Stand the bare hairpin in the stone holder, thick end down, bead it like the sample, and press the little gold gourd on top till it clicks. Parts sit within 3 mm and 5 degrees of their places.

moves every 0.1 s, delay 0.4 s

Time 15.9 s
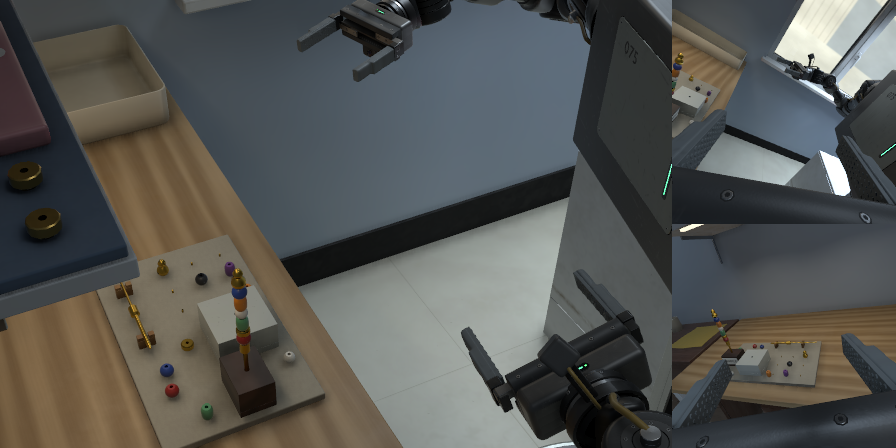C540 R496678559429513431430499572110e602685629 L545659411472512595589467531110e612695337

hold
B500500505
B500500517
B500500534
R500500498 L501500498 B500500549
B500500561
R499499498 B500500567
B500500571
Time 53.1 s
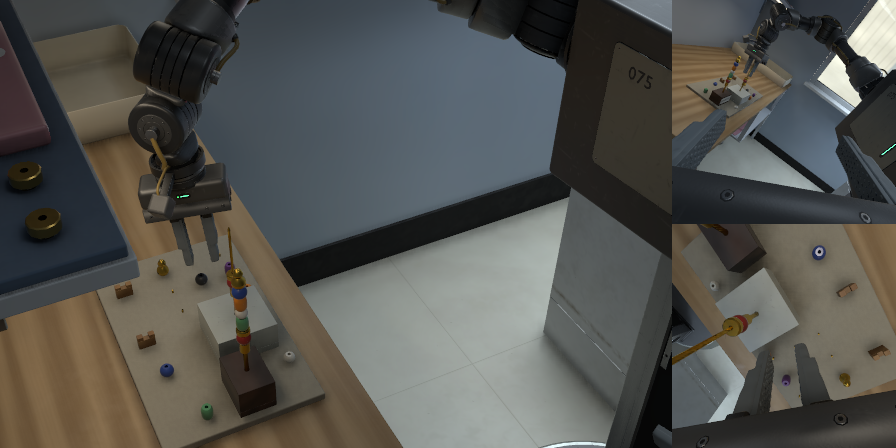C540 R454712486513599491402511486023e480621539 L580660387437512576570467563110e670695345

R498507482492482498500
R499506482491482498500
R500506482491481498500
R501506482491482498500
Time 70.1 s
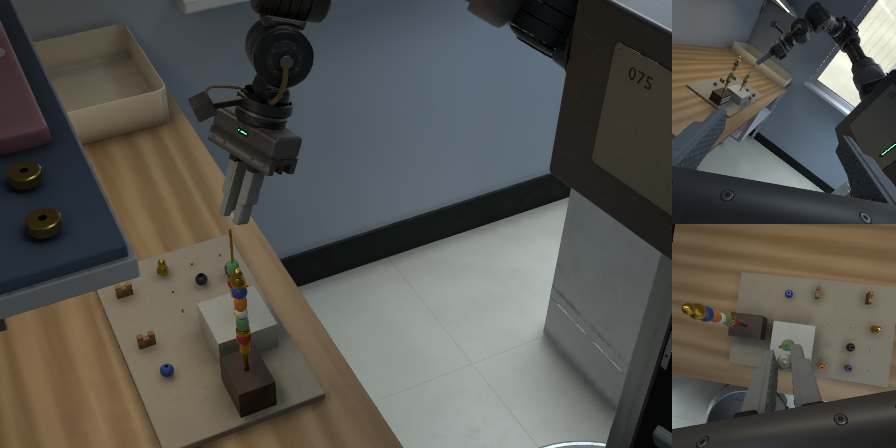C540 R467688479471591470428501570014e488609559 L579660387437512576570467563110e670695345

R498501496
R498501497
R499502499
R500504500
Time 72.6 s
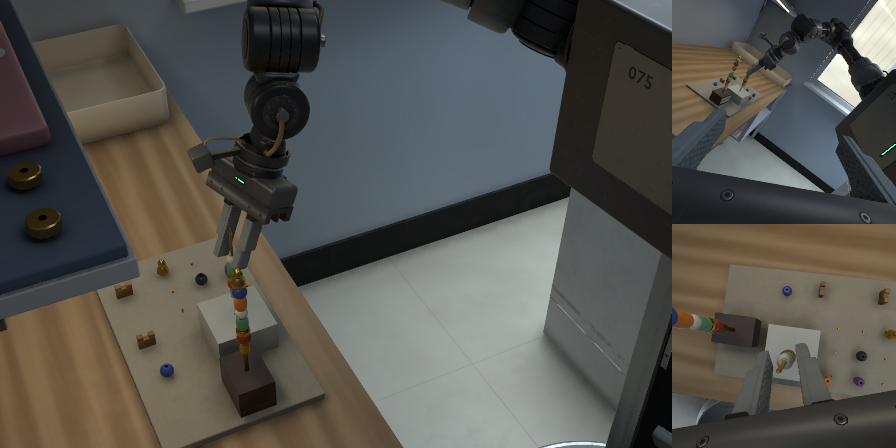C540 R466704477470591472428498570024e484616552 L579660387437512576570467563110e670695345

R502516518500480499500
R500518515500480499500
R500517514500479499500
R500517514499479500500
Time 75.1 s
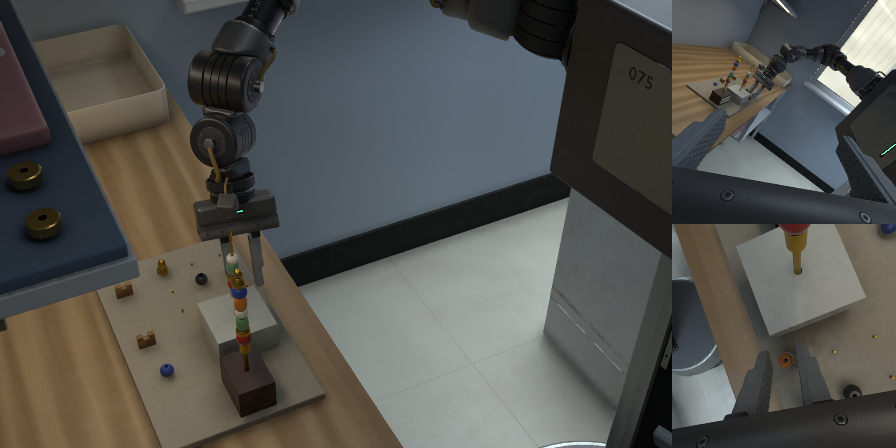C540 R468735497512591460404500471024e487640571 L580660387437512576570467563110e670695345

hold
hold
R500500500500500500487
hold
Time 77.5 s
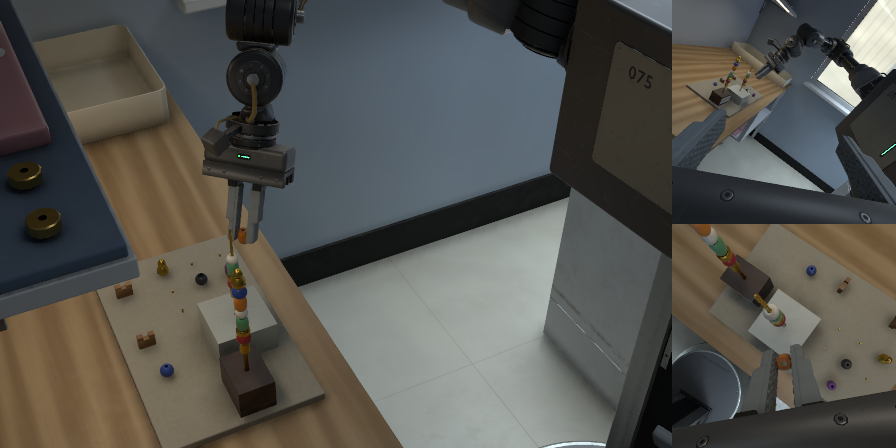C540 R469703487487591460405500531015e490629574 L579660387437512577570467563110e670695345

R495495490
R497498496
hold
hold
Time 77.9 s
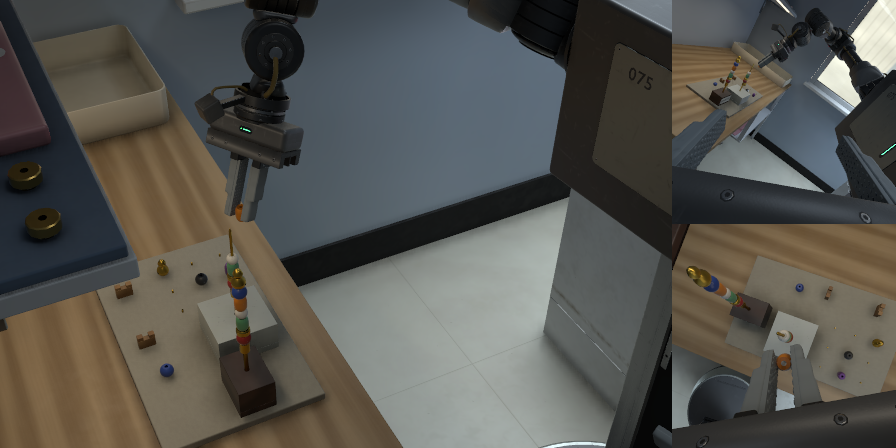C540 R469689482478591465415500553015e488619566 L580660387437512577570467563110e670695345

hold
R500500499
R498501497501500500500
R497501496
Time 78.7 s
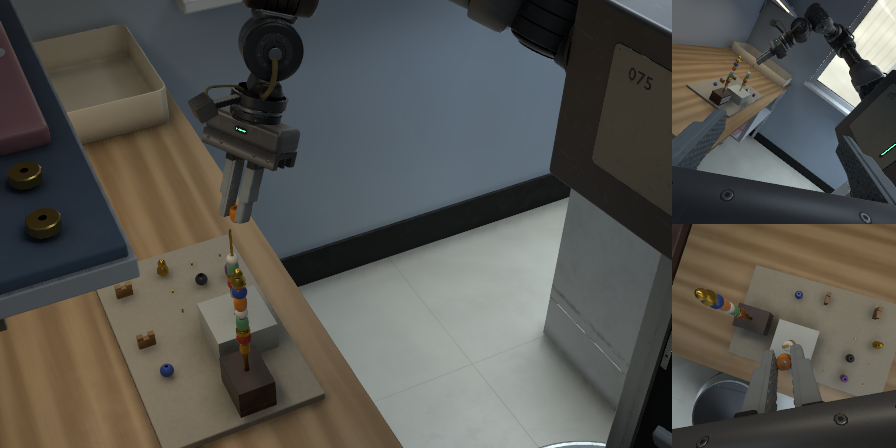C540 R468688479476591466417500556015e487618563 L580660387437512576570467563110e670695345

R499501498501500500500
R500502499
R500504500
R500505501
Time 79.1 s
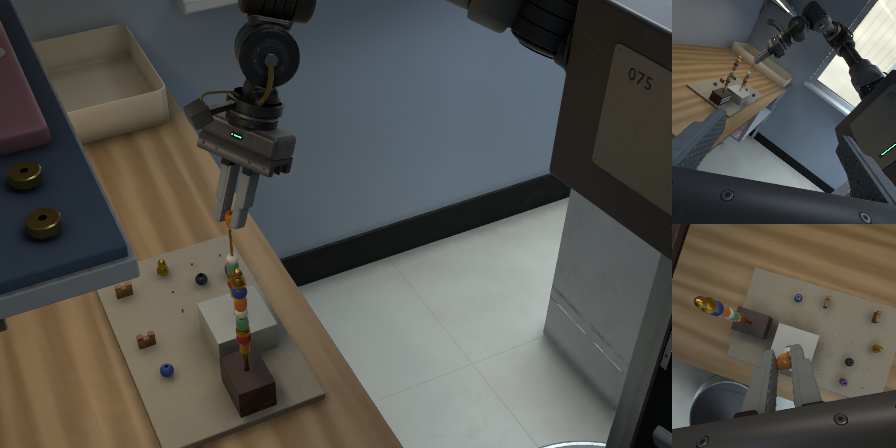C540 R466688477476591467417498556015e486617560 L580660387437512576570467563110e670695345

R500504501
R500502500
hold
hold
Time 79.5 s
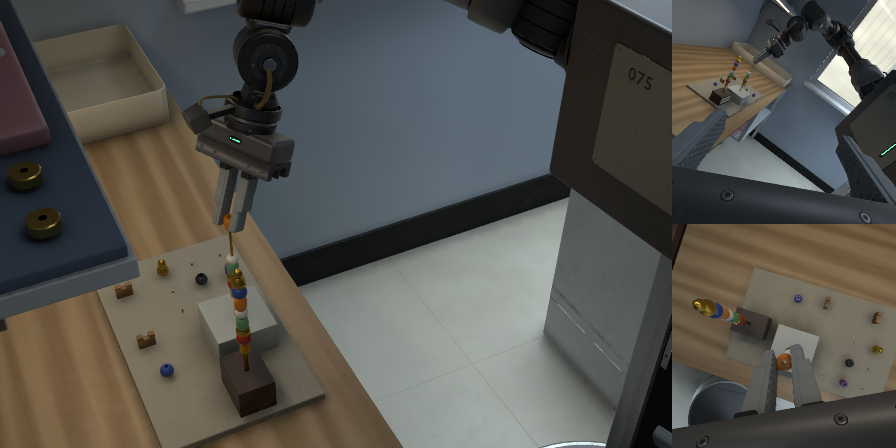C540 R466689476476592468417498556015e485617558 L580660387437512576570467563110e670695345

R500500500
R500501500
R500507501
R500514501
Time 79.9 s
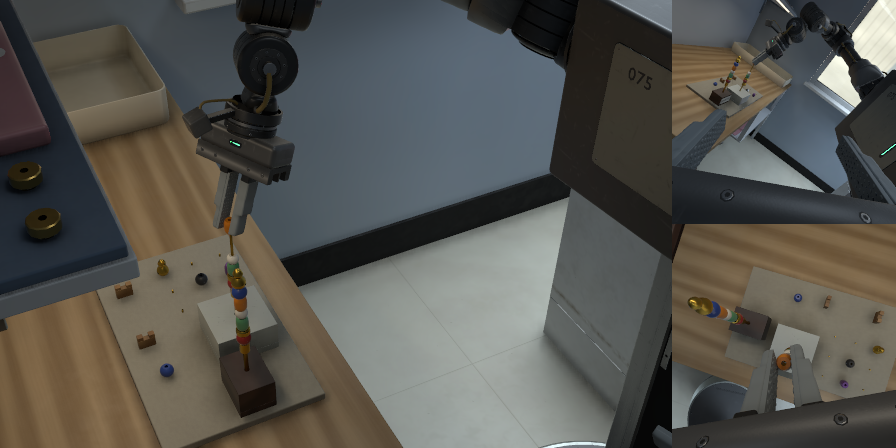C540 R466690476476592468417498556015e485618558 L580660387437512576570467563110e670695345

R500519501
R500519500
R500516500
R500512500500500500510
hold
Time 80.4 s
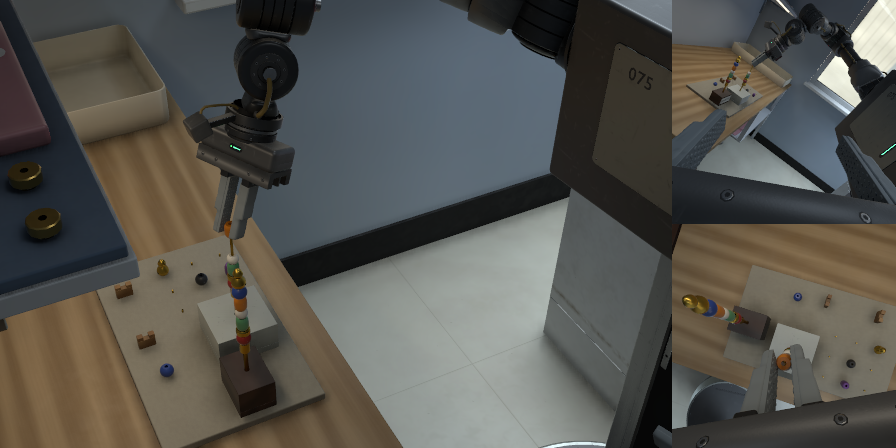C540 R466693476476592468417498556015e485619558 L580660387437512576570467563110e670695345

hold
R500500500
Re500498500
hold
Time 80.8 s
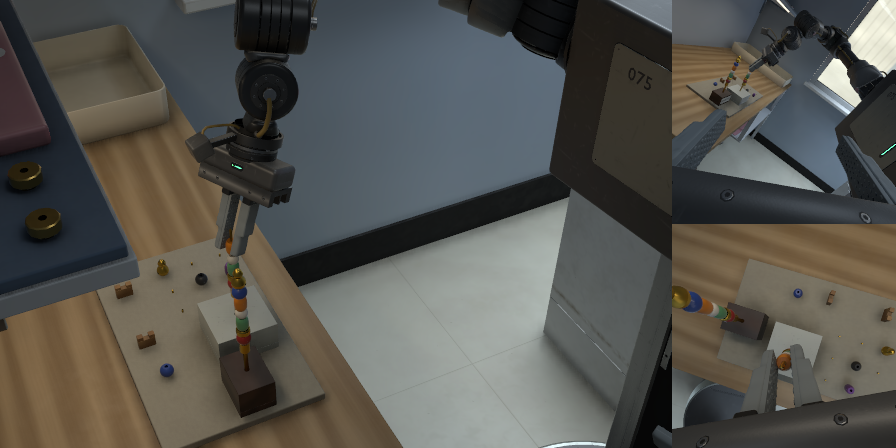C540 R466699476476592468417498556015e484623558 L579660387437512576570467563110e670695345

hold
hold
hold
R504496507500499500503
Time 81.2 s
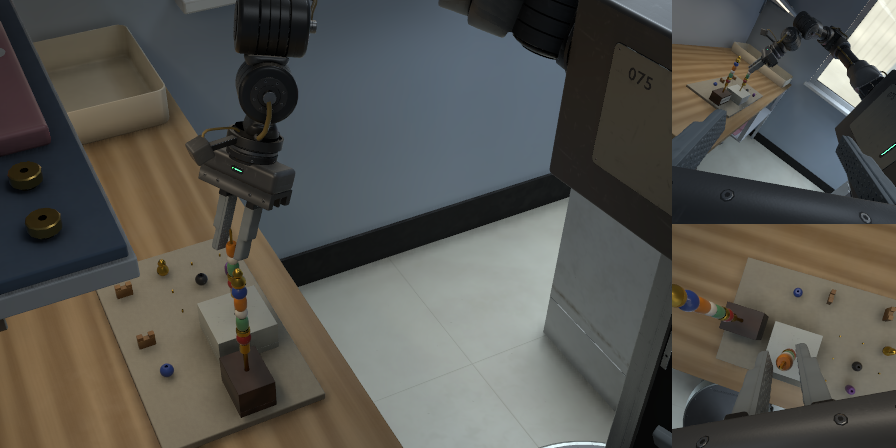C540 R466700476476592468417498556025e484623558 L580660387437512577570467563110e670695345

R507492514499498500500
R503488522499494500500
R494487525499489500500
R477491520499485500500
R465500509498482500500
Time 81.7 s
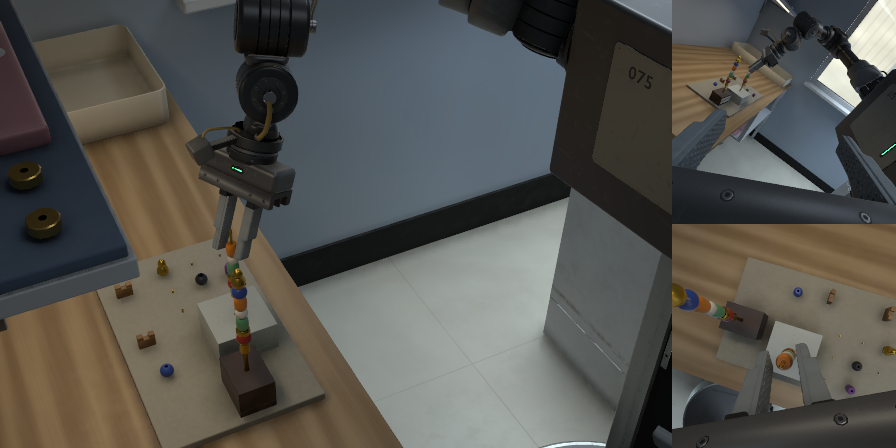C540 R466700477476592468417498556025e484623559 L579660387437512576570467563110e670695345

R461511496498480499500e496506494
R464518487498480500500
R469523480499480500500
R475526477498480501500
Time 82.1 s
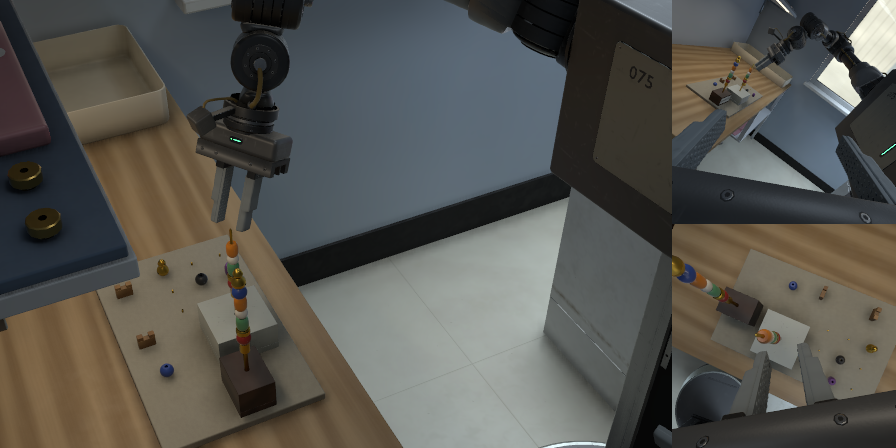C540 R464695485480591464411498545028e488624570 L580659387437512577570467563110e670695345

R481530473498480501500
R486534471498481501500
R491539468499483500500
R495542466499487500500
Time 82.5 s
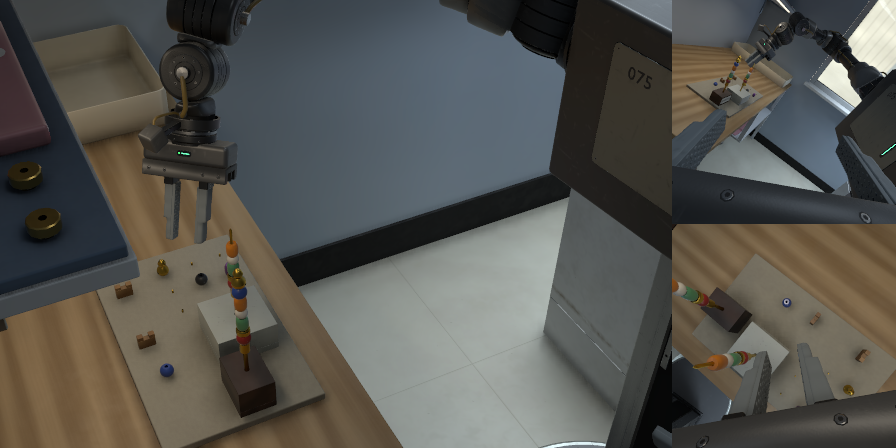C540 R450701482492590458402500519028e485627564 L579660387437512576570467563110e670695345

R499540470499493500500
R501537476
R501528485
R501521491500500501500
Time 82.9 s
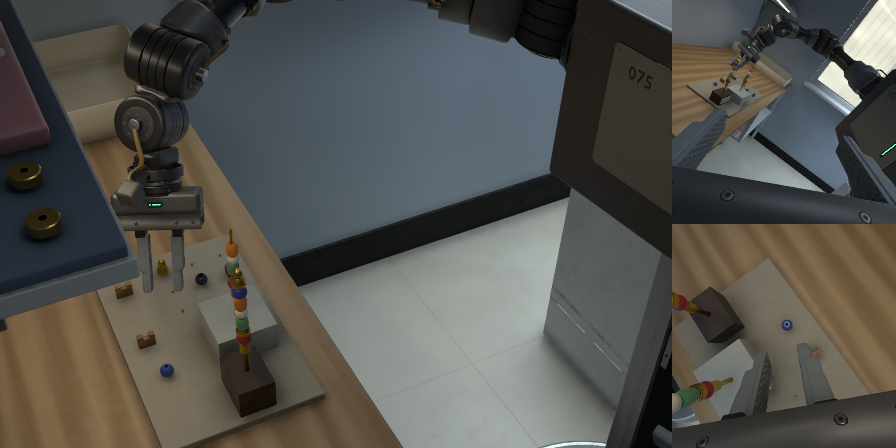C540 R444714470504589455400500493028e480633548 L579660387437512576570467563110e670695345

R500511496
hold
hold
hold
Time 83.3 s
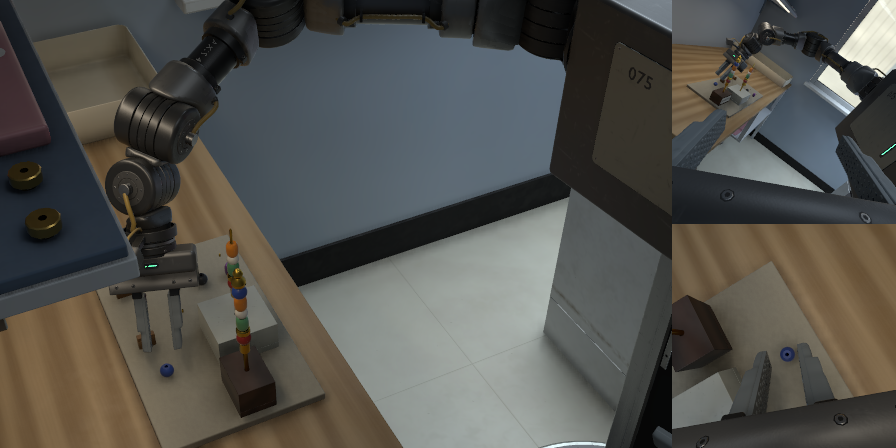C540 R443729460507589455401501486028e477642536 L579660387437512576570467563110e670695345

hold
R501507500
R501514500
R501517500
R500513500
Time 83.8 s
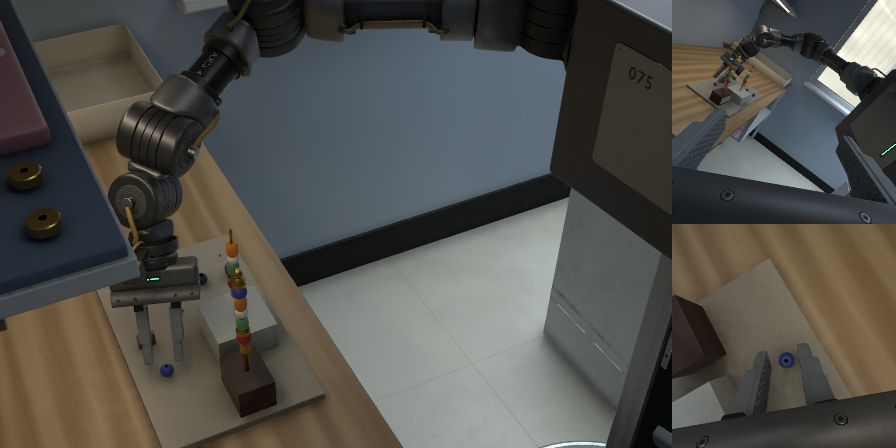C540 R443732459506589455401500486028e477644535 L580660387437512576570467563110e670695345

R500509500
R500505500
hold
R500501500
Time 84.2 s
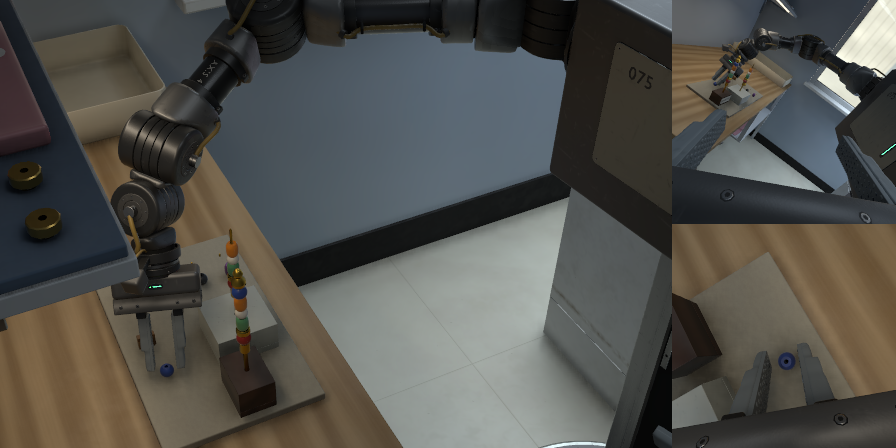C540 R444736459506589455401500486028e477646534 L580660387437512576570467563110e670695345

R500500500500500500486
hold
hold
hold
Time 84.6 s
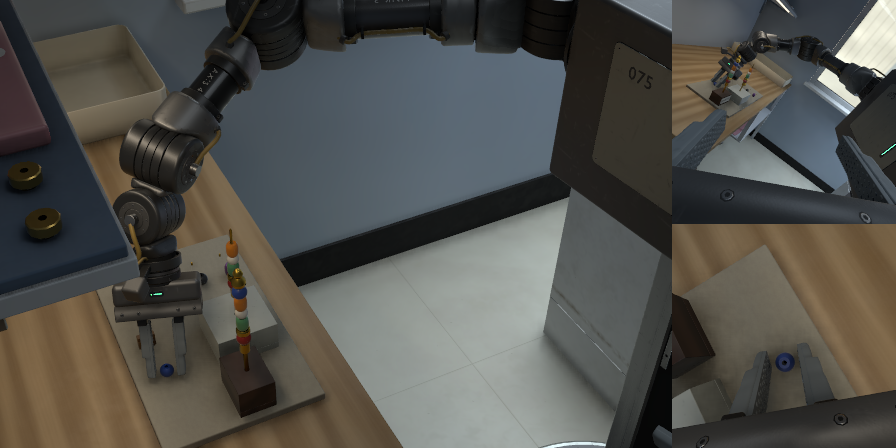C540 R444739459506589455401500486028e477648533 L580660387437512576570467563110e670695345

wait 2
R500491501
R500481503
R498469508500503500500
R496462515500507500500
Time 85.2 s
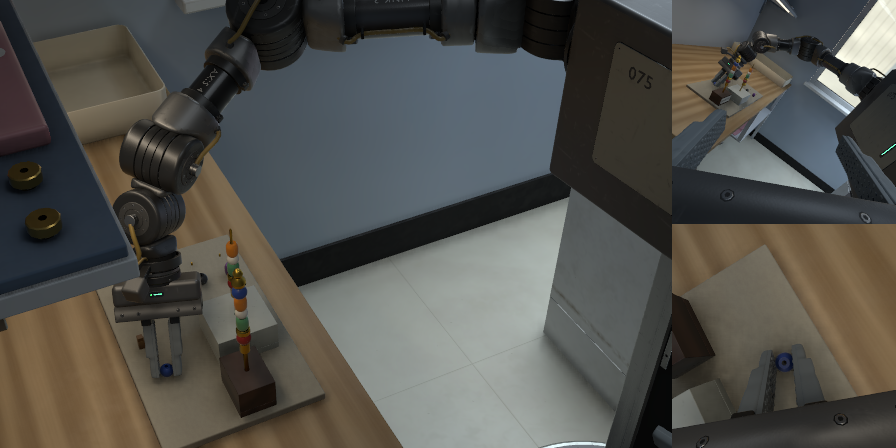C540 R444739459506589455401500486017e477648533 L580660387437512576570467563110e670695345

R495456523500513500500e504473535
R496454528500518499500e507473540
R498456530500520499500e510477541
R501457529500521500500e512480539
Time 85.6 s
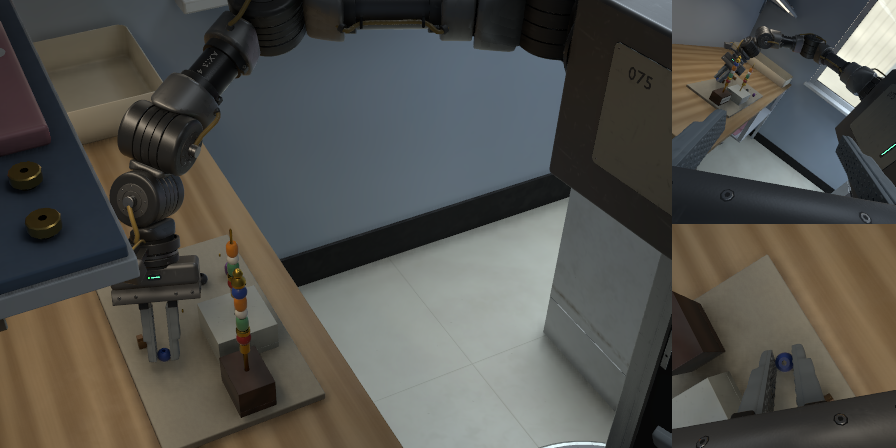C540 R443730461505589455401500489017e477644536 L579660387437512577570467563110e670695345

R507460526500521500500
R512460523500520500500
R519463520500520500500
R525465517500520500500
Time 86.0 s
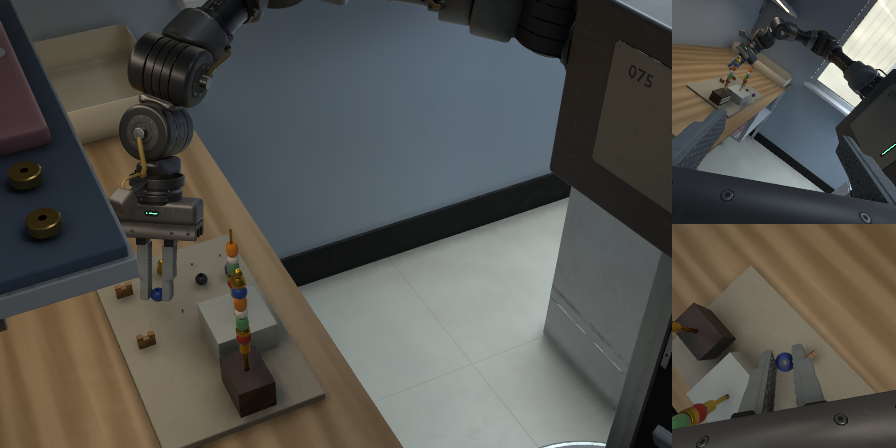C540 R442713472494589454401500513017e480634551 L580660387437512577570467563110e670694346

R534468512500521499500
R539473507501520499500
R542481499501518499500e502481496
R540489492501516500500e497481485
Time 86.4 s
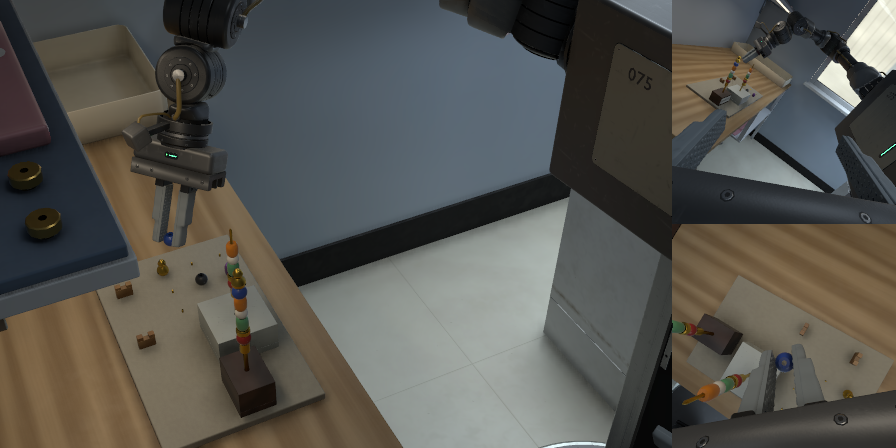C540 R447697481481588458409500540017e485628564 L579660387437512577570467563110e670695345

R530498487500512500500e494486479
R516503487500507499500e494491480
R505504491
hold
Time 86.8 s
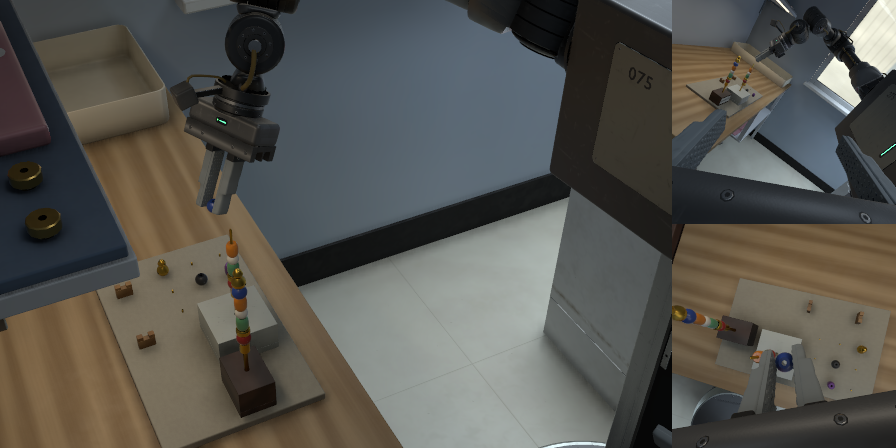C540 R462687483471589464422500563017e488622569 L580659387437512577570467563110e670695345

hold
hold
hold
R500499498
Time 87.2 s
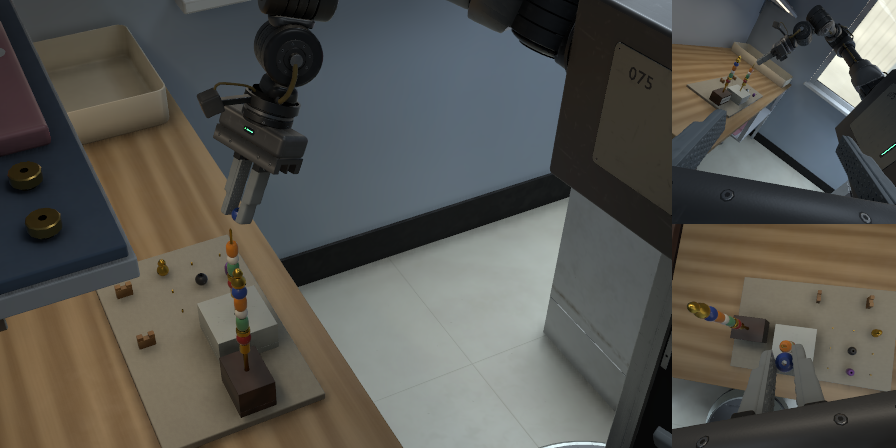C540 R468688479468589467428500570017e486618562 L579660387437512577570467563110e670695345

R498500497501500501500
R496500496
R496500496502500501500
R496500495
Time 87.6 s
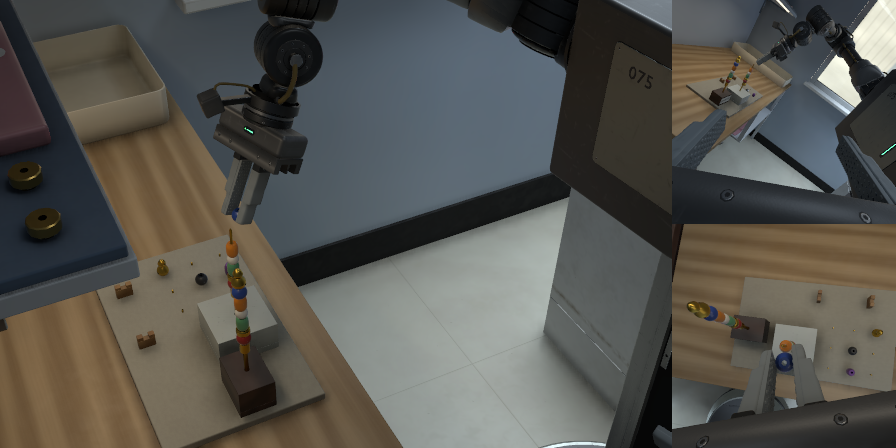C540 R468688479468589467428500570017e486618562 L580660387437512577570467563110e670695345

R496500495501500501500
R497501496501500501500
R498501498
R499502499
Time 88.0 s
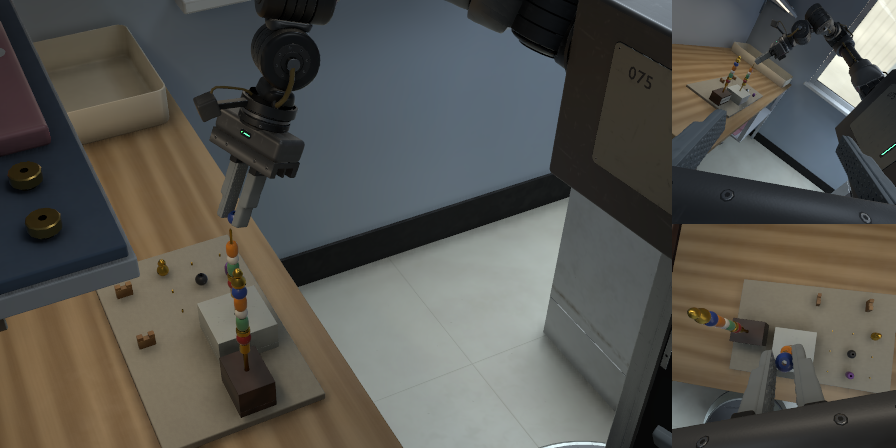C540 R467688478467589469428498570017e486617559 L579660387437512576570467563110e670695345

R499503500
R500504500
R500505500
hold
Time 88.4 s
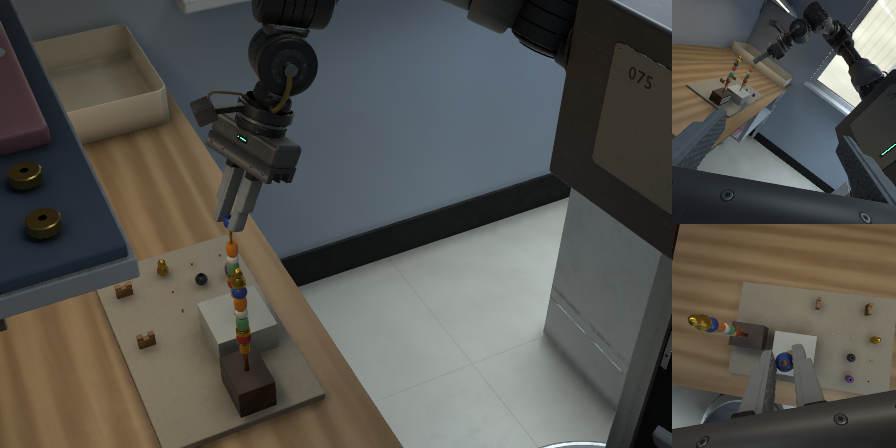C540 R466688476467589470428497570017e485617557 L579660387437512576570467563110e670695345

hold
hold
R500505501
R500510501
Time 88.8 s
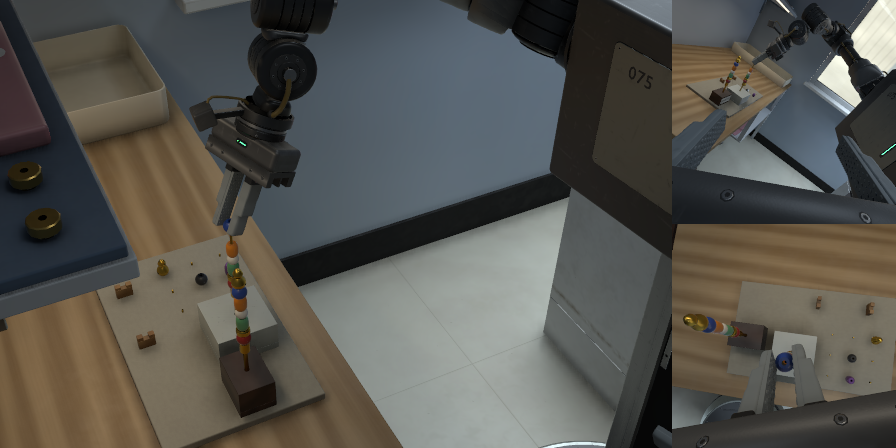C540 R466690476467589470428497570017e485618556 L579660387437512576570467563110e670695345

R500513501
R500511500500500500511
R500506500
hold
hold
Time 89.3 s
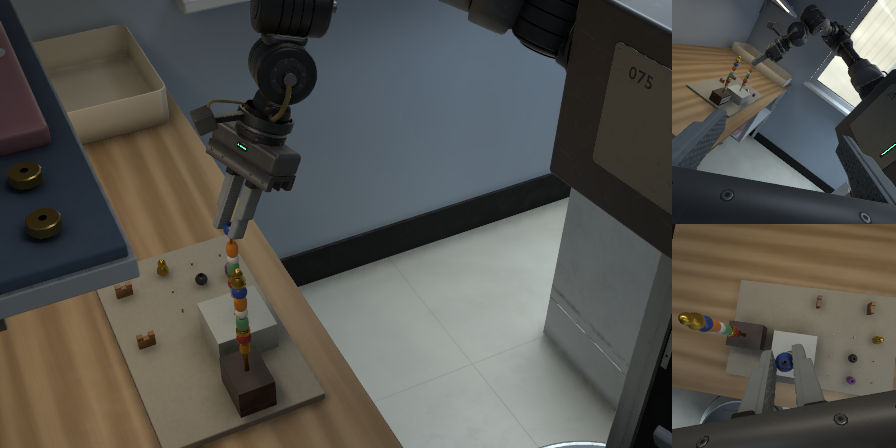C540 R466692476467589469428497570017e484619556 L580660387437512576570467563110e670695345

hold
hold
R505497506500501500500
R510495513501501499500
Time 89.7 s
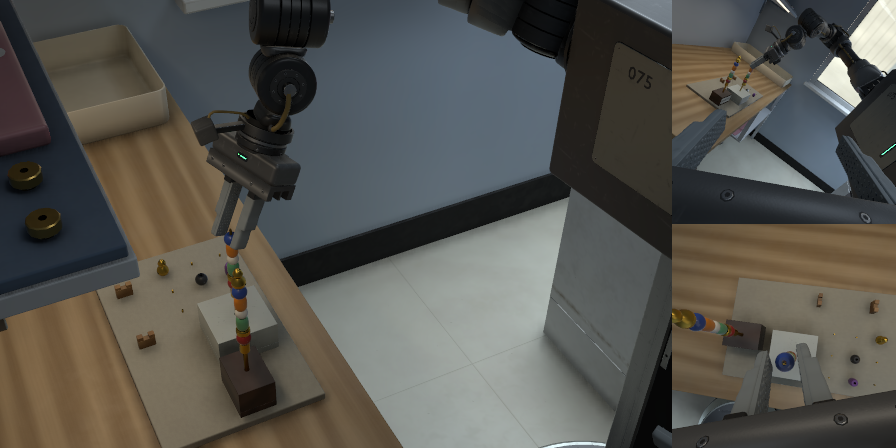C540 R466695476466589470428497569028e484621556 L579660387437512576570467563110e670695345

R510496522502502498500
R505502529503504496500
R493513533504505494500
R481522534505507492496
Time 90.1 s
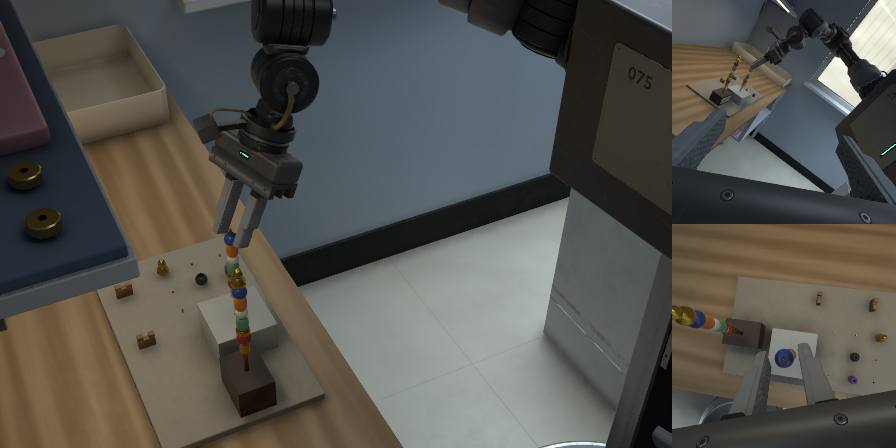C540 R467694477466589470429497570028e484621557 L579660387437512577570467563110e670695345

R471529532506508490500e501513509
R465533529506509489500e498511500
R462534526506509489500
R461535525507509490500
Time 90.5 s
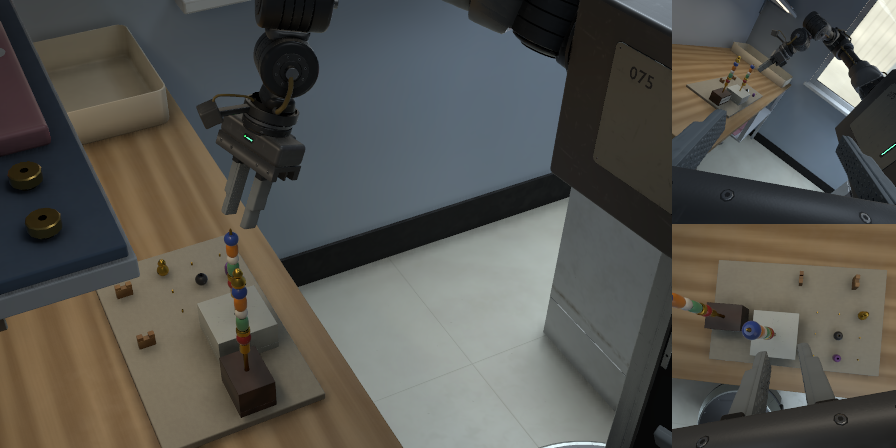C540 R467696489470592475432498574028e486622564 L580659387437512577570467563110e670695345

R461535523507509490500
R462535522507509491500
R466533519505507492500
R473530516504506494500
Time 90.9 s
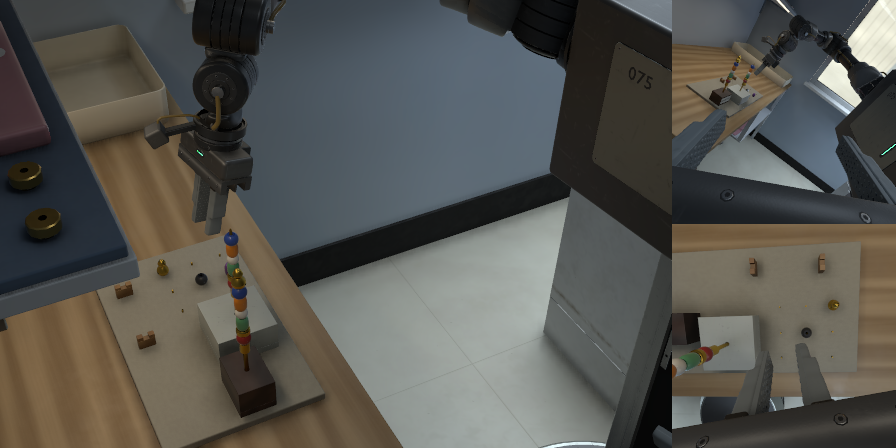C540 R453709500482597486441501581024e486627565 L580660387437512576570467563110e670695345

R482525510503504496500
R490519505502502498500
R496511502
hold
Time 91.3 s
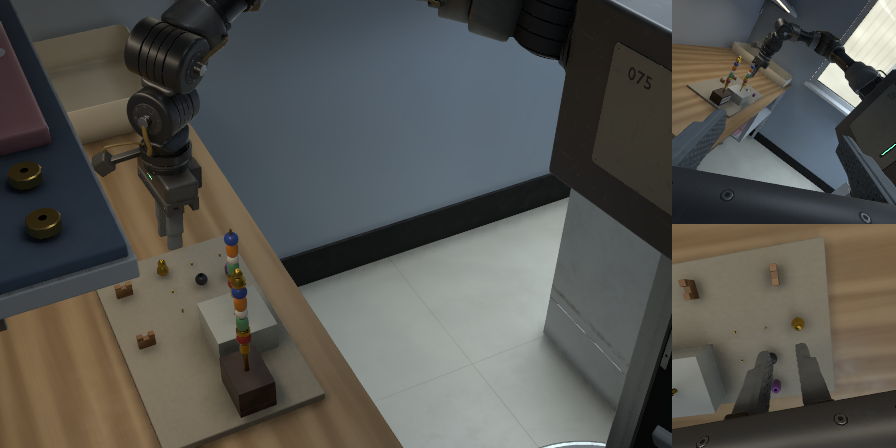C540 R439723508494600495451501587024e481633555 L579660387437512576570467563110e670695345

hold
hold
hold
R500507499
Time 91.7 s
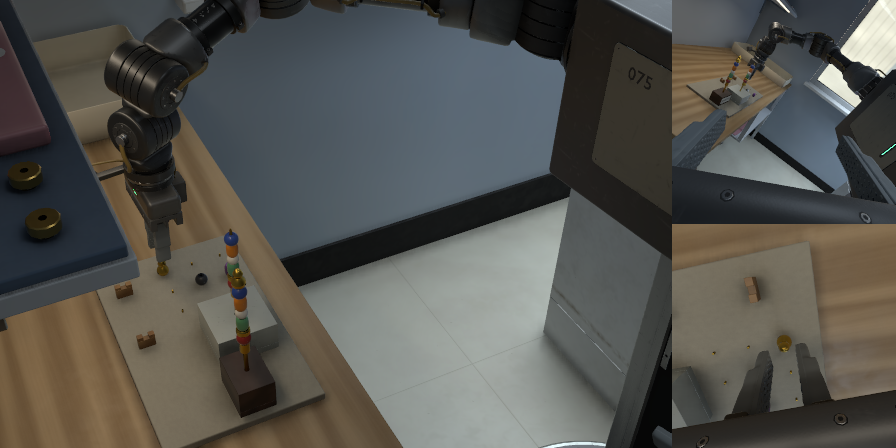C540 R435730510497600498453500588024e479637549 L579660387437512576570467563110e670695345

R500514499
R500516500
R499513500
R500509500
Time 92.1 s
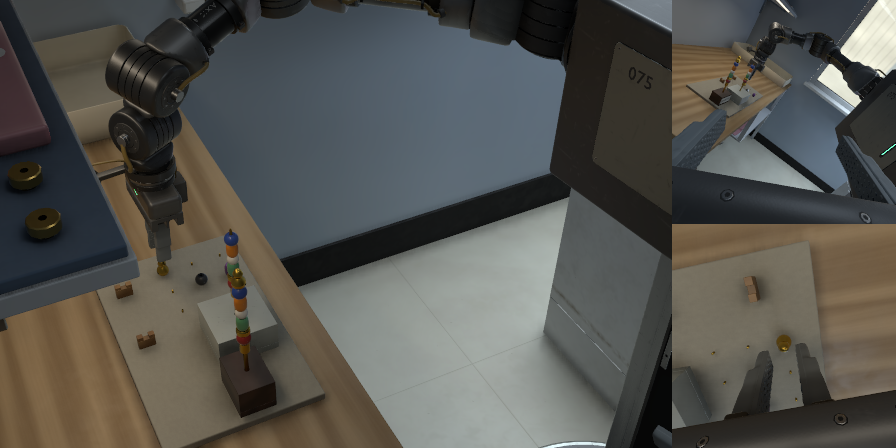C540 R435730510497600498453500588024e480637549 L579660387437512576570467563110e670695345

R500505500
R500502499
hold
R500500500
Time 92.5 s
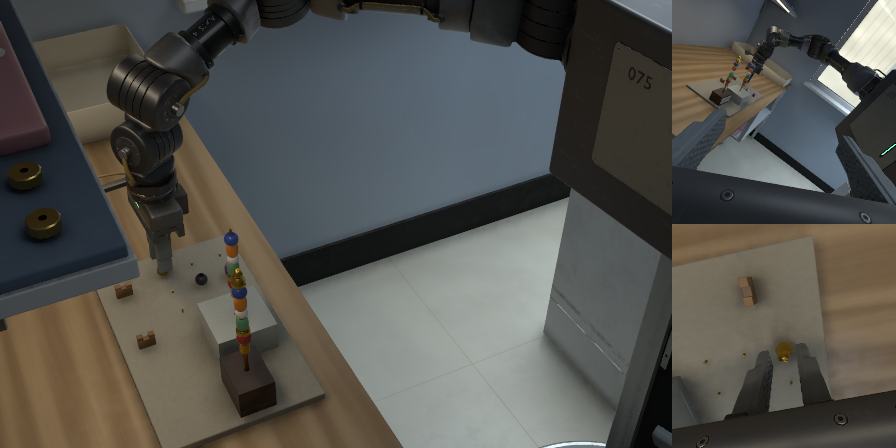C540 R435736510497600498453500588024e479640548 L579660387437512576570467563110e670695345

R500500500500501500476
hold
hold
hold
hold
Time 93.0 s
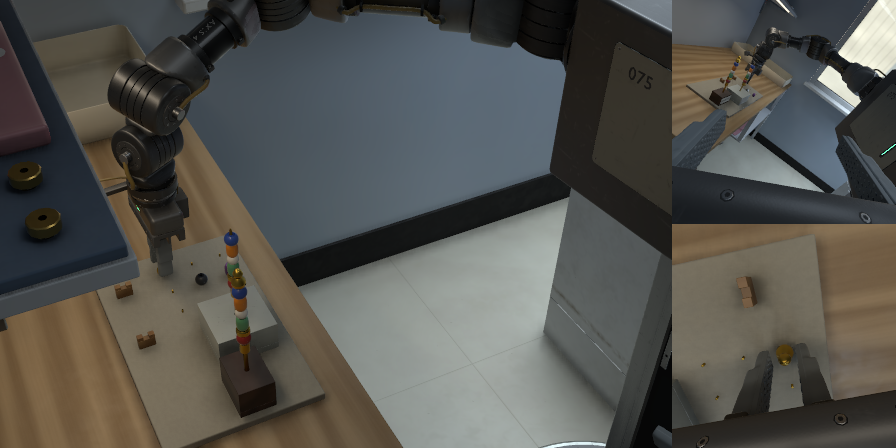C540 R435736510497600498453500588024e479641548 L579660387437512576570467563110e670695345

hold
R500492500
R502482499500499500500
R506471496
R512463492500498500500e503475506
